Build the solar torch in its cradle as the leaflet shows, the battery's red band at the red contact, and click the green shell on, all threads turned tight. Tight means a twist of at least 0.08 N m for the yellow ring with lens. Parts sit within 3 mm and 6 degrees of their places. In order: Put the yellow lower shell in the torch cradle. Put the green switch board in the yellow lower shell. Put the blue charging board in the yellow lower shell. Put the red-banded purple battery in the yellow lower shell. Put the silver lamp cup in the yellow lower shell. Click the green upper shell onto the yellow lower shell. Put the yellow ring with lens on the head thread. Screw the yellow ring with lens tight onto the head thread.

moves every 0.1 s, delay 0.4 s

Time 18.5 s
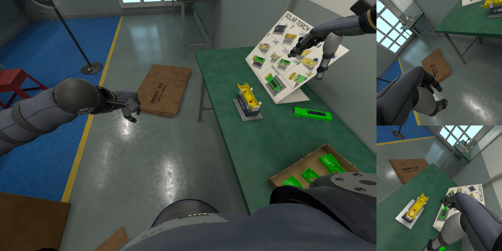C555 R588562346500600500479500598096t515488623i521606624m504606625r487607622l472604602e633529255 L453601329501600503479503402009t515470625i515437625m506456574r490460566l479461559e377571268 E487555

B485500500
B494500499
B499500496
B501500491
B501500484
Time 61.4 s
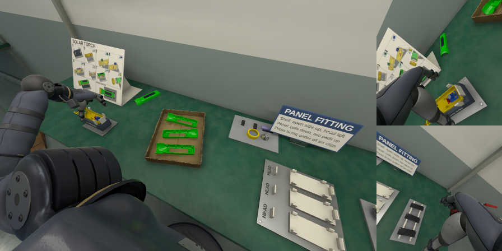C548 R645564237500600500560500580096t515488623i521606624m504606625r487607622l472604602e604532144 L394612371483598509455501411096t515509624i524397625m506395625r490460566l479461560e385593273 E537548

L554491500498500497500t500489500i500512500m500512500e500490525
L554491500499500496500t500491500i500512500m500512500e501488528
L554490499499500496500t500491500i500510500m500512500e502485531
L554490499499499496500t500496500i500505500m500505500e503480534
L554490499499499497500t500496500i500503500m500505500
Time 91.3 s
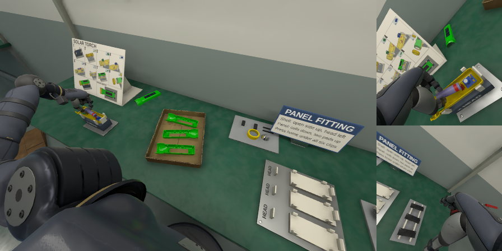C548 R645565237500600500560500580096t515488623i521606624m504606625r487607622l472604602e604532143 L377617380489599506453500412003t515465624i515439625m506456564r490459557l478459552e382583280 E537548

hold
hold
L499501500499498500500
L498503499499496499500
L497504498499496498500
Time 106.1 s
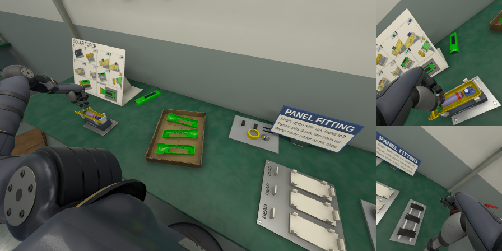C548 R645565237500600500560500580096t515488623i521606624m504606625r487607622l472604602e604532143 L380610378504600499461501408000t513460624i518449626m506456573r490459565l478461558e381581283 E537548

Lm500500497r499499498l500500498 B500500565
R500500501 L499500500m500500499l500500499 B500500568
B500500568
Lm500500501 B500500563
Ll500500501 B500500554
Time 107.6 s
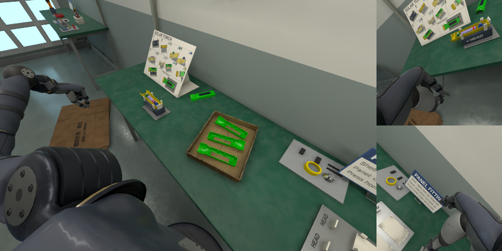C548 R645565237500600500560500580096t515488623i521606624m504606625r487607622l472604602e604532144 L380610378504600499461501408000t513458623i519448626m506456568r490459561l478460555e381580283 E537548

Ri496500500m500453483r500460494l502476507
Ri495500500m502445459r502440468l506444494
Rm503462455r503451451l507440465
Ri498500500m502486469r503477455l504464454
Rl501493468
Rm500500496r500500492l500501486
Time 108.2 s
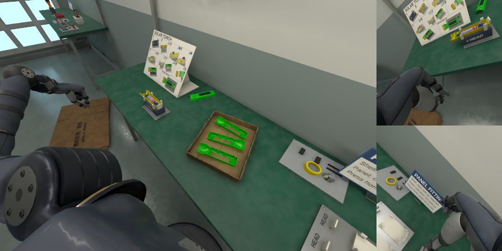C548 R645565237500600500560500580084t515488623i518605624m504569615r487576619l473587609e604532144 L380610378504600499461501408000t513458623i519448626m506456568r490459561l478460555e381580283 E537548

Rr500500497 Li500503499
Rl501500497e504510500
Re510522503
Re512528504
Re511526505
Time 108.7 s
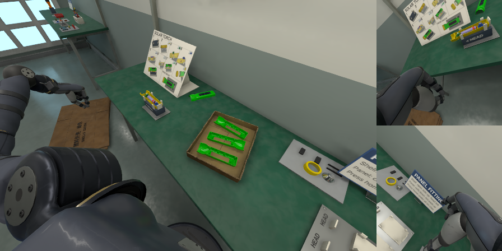C548 R645565237500600500560500580072t515488623i515605624m506544575r490540568l478539562e604532144 L380610378504600499461501408000t513458623i519448626m506456568r490459561l478460555e381580283 E537548

Re509520506
Re507516505
Re506514504
Lt502497499
Re504508502
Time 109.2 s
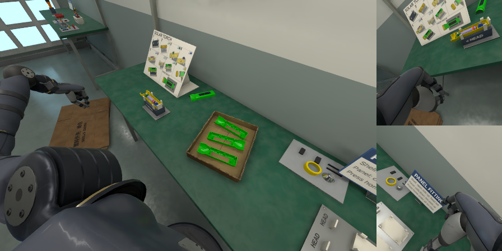C548 R645565238500600500560500580072t515488623i515606624m506544575r490540566l479539560e609542145 L380610378504600499461501408000t513458623i519448626m506456568r490459561l478460555e381580283 E537548

hold
Re504507503
hold
R500500500e502506503 Le500499500
Re502505501
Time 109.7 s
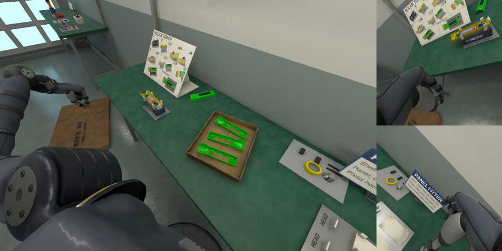C548 R645565238500600500560500580072t515488623i515606624m506544575r490540566l479539560e611548147 L380610378504600499461501408000t513458623i519448626m506456568r490459561l478460555e381580283 E537548

hold
Re502503501
hold
Re502505502 Le501501500
hold
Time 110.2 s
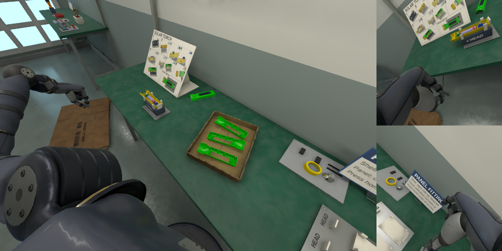C548 R645565238500600500560500580072t515488623i515606624m506544575r490540566l479539560e612551148 L380610378504600499461501408000t513458623i519448626m506456568r490459561l478460555e381580283 E537548

hold
hold
Re502504502 Li500502499e501500500
hold
hold
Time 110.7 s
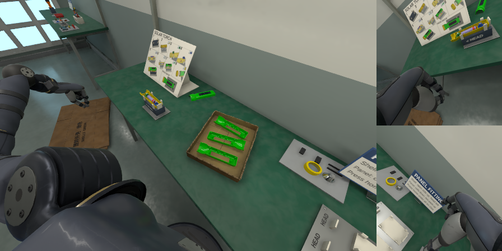C548 R645564237500600500561500580072t515488623i515606624m506544575r490540566l479539560e613553149 L380609378504600499461501408000t513458623i519448626m506456568r490459561l478460555e381580283 E537548

Re502504502 Le501500500
hold
R499503504500503500500t500505501i500496501 L505499499499499500500t501498499
R497517517500513500500t500512501i500489501 L523497495493498500500t501502500i500499500m500500502r500500501l501500501
R496529530500523500500t500512501i500488501 L542494492486496501500t501509501i500493501m500500505r500501503l500500502
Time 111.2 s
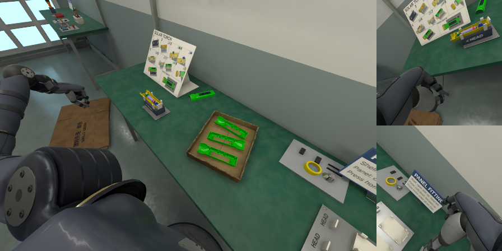C548 R645565237500600500561500580072t515488623i515606624m506544575r490540566l479539560e613554149 L380610378504600499461501408000t513458623i519448625m506456568r490459561l478460555e381581283 E537548

R495535537500528500500t500511498i500487494 L551493491483495502500t501512501i499489501m500500506r500501505l500500503
R495536538500529500500t500510493i500487487e518475534 L552493490483494501500i498491501r500501503l500500502
R494535537500528500500t500513485i500487484e519472543 L551493490484494501500t500504501i498495500r500500502l500500502
R494533536501529499500t501511485i501489489e518472552 L550493490484495501500i498499499r500500501
R493535537501529500500t501511489i501490495 L550493489483495500500t501499500i499501499
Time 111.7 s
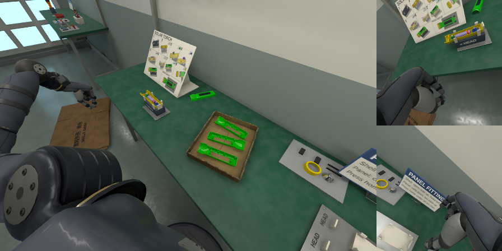C548 R643573246500600500577500563053t515500624i515593625m506544575r490540566l479539560e616552153 L392608376503599486465488407000t514463623i519444626m506456571r490459563l478460556e381578284 E537548

R494535538501529500500t501511495i501491498 L551493490483495500500l501501501
R494535538500529500500t501507498 L551493490483495501500t500499500
R494535537500529500500t500502500i500496500 L551493490483494501500t500499500i499500500
R494535537501529500500i500498500 L550493489484494501500
R494535537501528500500t499500500e492506569 L550494489484495501500
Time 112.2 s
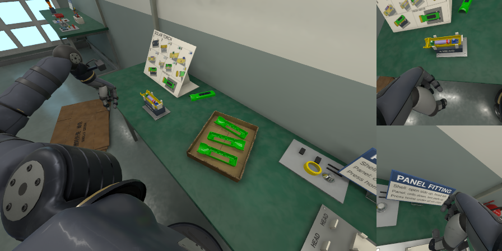C548 R640592266500600500599500516024t516518607i517572608m506544575r490540566l479539560e626539178 L419604368504590457474459412007t515469624i516438625m506456574r490460566l478460559e381569294 E537548

R494534537500528500500t500503500i500499500e486509568 L550494489483495501500
R495533537500528499500t500501500 L550494489483494501500
R494535537500528499500t501506498i501493498m500500498r500501498l500500499 L550494489484494501500t500499500
R495532533501526500500t501503500i500499500m500499500r500501500l499500500 L550493489484494500500
R497519519501516500500t501506498i501495498m500500499r500500499l500500499 L550494488484494500500e530483528
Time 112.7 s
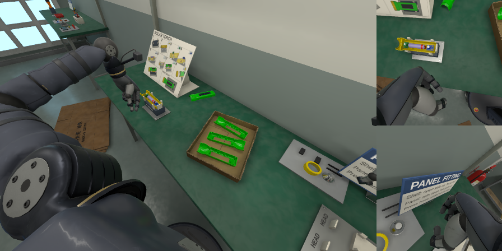C548 R637612286500600500593500463017t516523607i517567608m506544575r490540566l479539560e627539216 L447600361507573432484434427006t515468624i515438625m506456574r490460566l479461560e388559312 E537548

Rt500500501i499503501m500500501r500500501l500500501 L550494488484495501500
L550493487484495501500
R501499499 L550494487484494501500
L550495488484494501500
Rt500499500 L549495489483495501500
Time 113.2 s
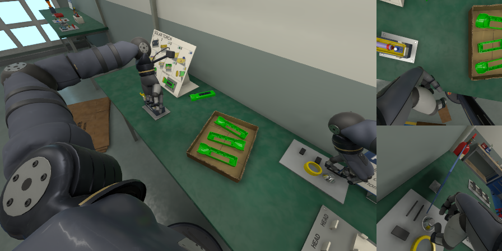C548 R635626301500600499571500429008t517530605i518563606m506543573r490540565l479539559e617551243 L474596354514549414492414449005t515467624i515438625m506456574r490460566l479461560e402550328 E537548

L549495488483495500500e536497517
L549494487484494501500e536499515
L550494486484494501500e538502514
L545495488485495501500
L526498493
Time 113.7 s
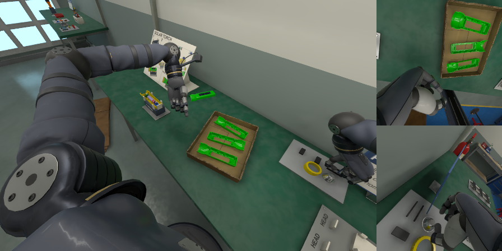C548 R635626301500600500571500429012t517528606i517566608m506543574r490540566l478539560e617551244 L501592347521522405498403477005t515467624i515438625m506456574r490460566l479461560e422546341 E537548

L508499498497498500500
hold
hold
hold
R500502500
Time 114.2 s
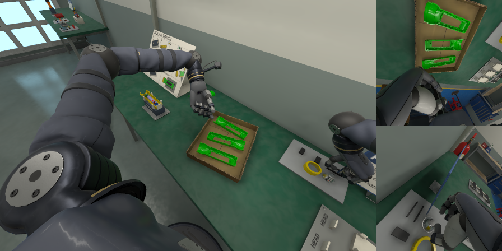C548 R635626301500600500571500429012t517527606i517566608m506543574r490540566l478539560e617551244 L522589342528500404501400500005t515467624i515438625m506456574r490460566l479461560e439547347 E537548

R500509500
R499517501
R499519501
R500516500
R501509499
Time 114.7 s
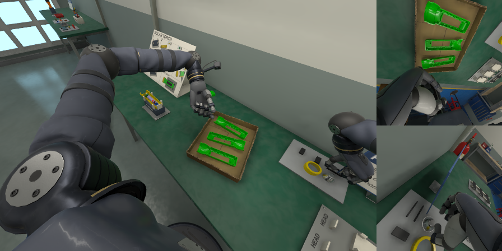C548 R635626301500600500571500429012t517527606i517566608m506543574r490540566l478539560e617551244 L522589342529500404500400500005t515467624i515438625m506456574r490460566l479461560e439547347 E537548

hold
hold
hold
R500500500t501504500i501496500
Rt501505500i501495500
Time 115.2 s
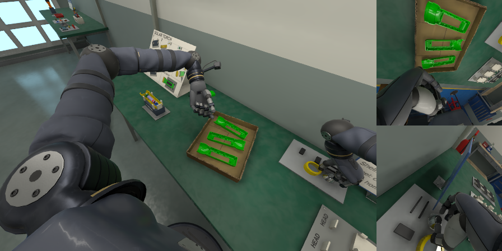C548 R635634301500600500571500429012t517527606i517566608m506543574r490540566l478539560e616556245 L522589342529500404500400500005t515467624i515438625m506456574r490460566l479461560e439547347 E537548

hold
Ri500495500
Ri500495500
Rt499502500i500495500
Rt499499500i500499500
Rt500501499i500499499m500500498r500500498l500500498
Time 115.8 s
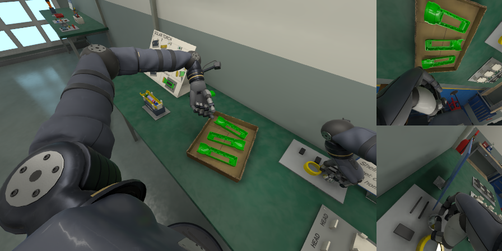C548 R635634301500600500571500429005t518532607i518562608m506543574r490540566l478539560e616556245 L522589342529500404500400500005t515467624i515438625m506456574r490460566l479461560e439547347 E537548

Rm500500497r500500497
Rt501503499i501497499m500500497l501500497
Rm500500497r500500497
Rm500500497l501501498
Rr500501498l500501498
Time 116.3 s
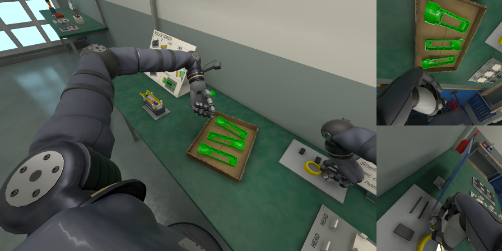C548 R635634301500600500571500429004t517532606i518558608m506544573r490540565l478539559e616556245 L522589342529500404500400500005t515467624i515438625m506456574r490460566l479461560e439547347 E537548

hold
R500500500
R500498500
R499495499
R498491498e501491498 Le500500500
R494481495
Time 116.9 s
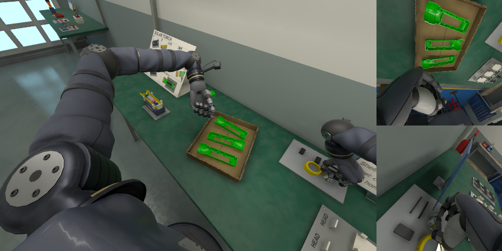C548 R635633301500600500571500429003t518532607i519559608m506544569r491541561l479540555e616556245 L522589342529500404500400500005t515467624i515438625m506456574r490460566l479461560e439547347 E537548

R488472492500498500500
R479470494500492500500
R473474498500485500500
R471479501499481500500
R471483503499479501500e499484498
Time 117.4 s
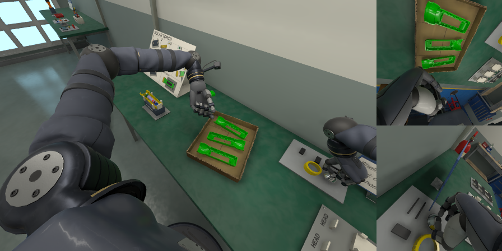C548 R634629300500600500571500430003t518532607i519558608m506544569r491541561l479540555e617552244 L522589342529500404500400500005t515467624i515438625m506456574r490460566l479461560e439547347 E537548

R471484504500479501500e498484499
R471484504500480500500e498486499
R471483503500480500500e498487499
R471483503500479500500e498486498
R472484504500479501500e497487499
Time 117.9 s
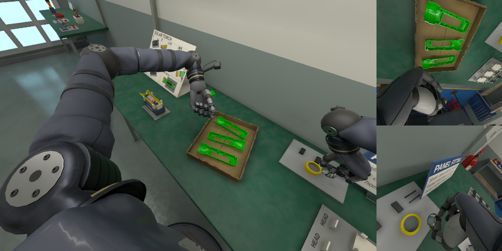C548 R620616299500600500587500451003t518532607i519558608m506544569r491541561l479540555e619543239 L522589342529500404500400500005t515467624i515438625m506456574r490460566l479461560e439547347 E537548

R471484504500480501500
R471484504500480500500
R471484503500479500500
R472484503500479500500
R474484503500481500500
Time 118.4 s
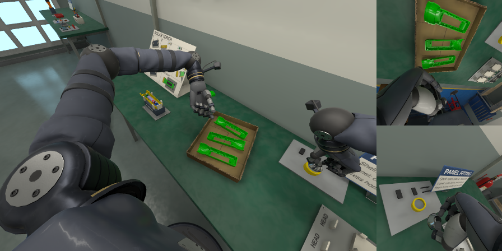C548 R604608302500600500599500488003t518532607i519558608m506544569r491541561l479540555e618535239 L522589342529500404500400500005t515467624i515438625m506456574r490460566l479461560e439547347 E537548

R483490502500488500500
hold
hold
hold
hold
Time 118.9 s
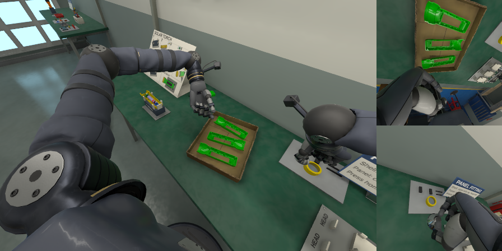C548 R589599304501600500597499526003t518532607i519558608m506544569r491541561l479540555e616530239 L522589342529500404500400500005t515467624i515438625m506456574r490460566l479461560e439547348 E537548

hold
B500500504
B500500511
B500500520
B500500527
